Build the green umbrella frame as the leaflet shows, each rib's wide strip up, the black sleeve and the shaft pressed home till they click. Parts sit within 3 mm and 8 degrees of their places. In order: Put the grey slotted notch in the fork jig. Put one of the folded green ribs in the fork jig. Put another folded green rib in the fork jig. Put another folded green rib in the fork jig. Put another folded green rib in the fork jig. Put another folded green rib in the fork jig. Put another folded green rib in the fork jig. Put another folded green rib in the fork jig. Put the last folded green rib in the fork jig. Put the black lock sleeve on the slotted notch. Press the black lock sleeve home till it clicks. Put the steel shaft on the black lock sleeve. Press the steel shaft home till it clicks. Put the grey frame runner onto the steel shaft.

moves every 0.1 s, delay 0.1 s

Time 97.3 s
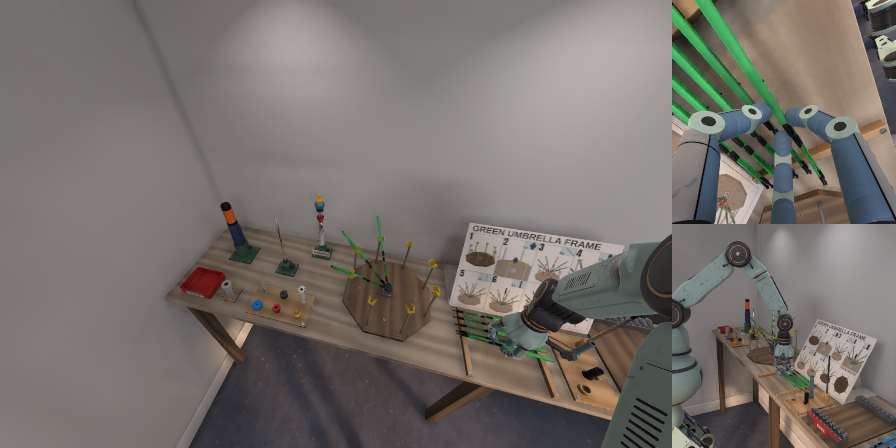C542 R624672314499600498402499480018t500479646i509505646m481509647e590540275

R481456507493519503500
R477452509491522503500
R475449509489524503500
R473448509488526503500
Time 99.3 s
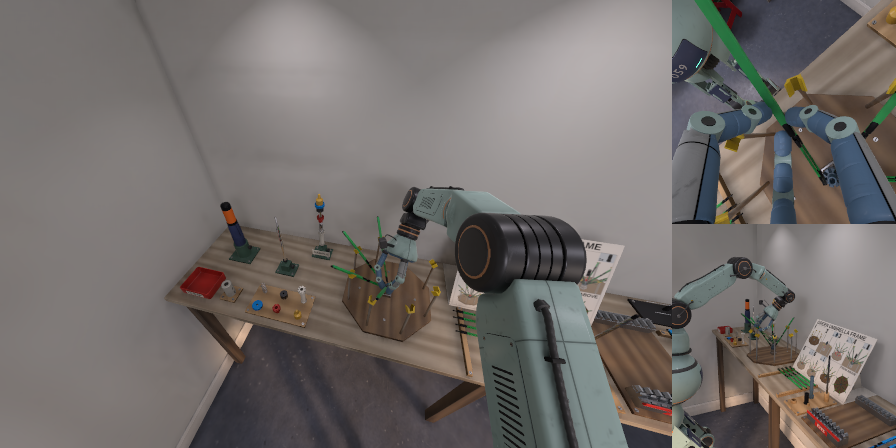C542 R536642341464573441490559580018t500479646i509505646m481509647e556558299

R492513503
R498509501499501500500
R500504500
hold
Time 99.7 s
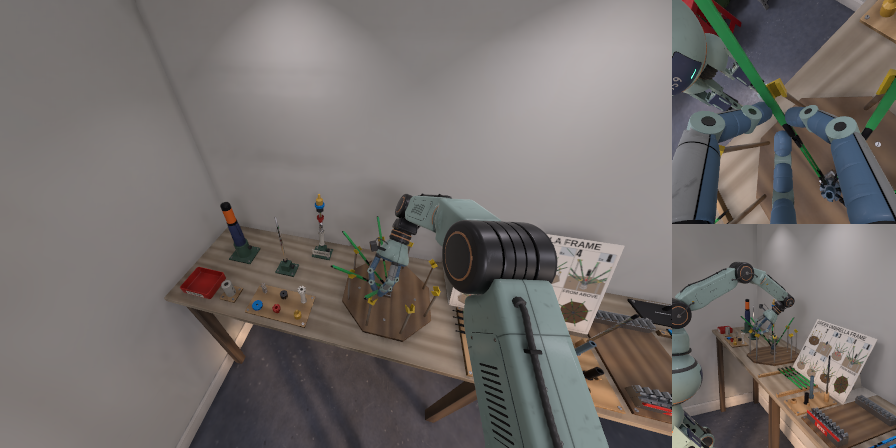C542 R534646342463571441493562579018t500479646i509505646m481509647e556561301

hold
R501501501501501500500
R501503501
R501505501501501500500
R501507501
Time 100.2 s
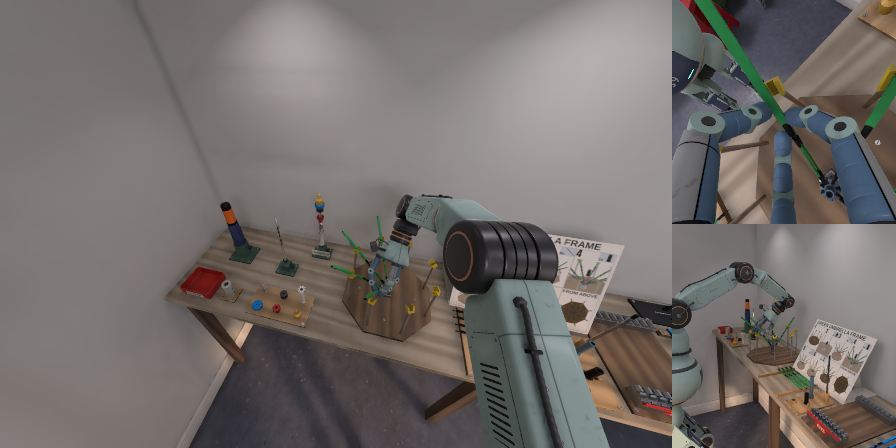C542 R534647342463572442494561579018t500479646i509505646m481509647e556561301

R501508500501501500500
R500508499502500499500
R499507498503500498500
R498507498503500498500
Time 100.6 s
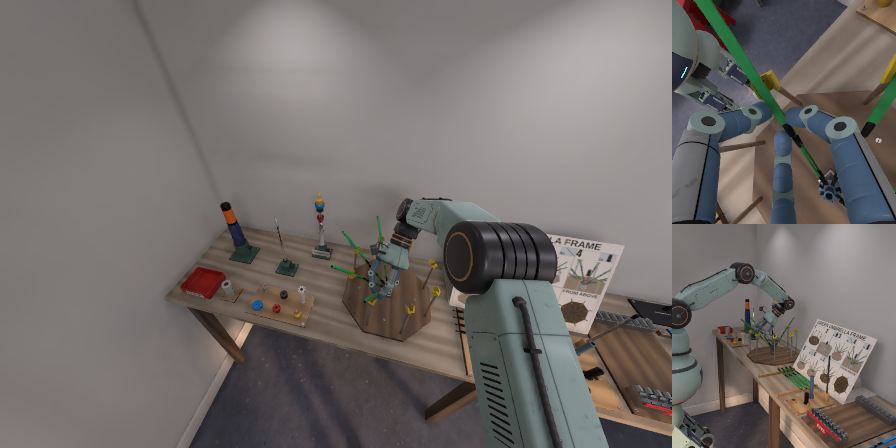C542 R534650342463574444495559581018t500479646i509505646m481509647e556561301

R498506498502500498500
R499505499502500498500
hold
hold
